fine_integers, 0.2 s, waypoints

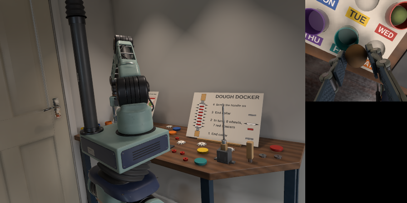R 301 538 117, 0 0 -100, 76 -65 1, 40. Base. Camera -416 -619 472, 65 74 -17, 74 -67 -8
30079,53843,11662,28444,13213,10,4032,0,0,0

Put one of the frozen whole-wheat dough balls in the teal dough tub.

30203,56614,10905,28509,13254,146,4016,0,47,0
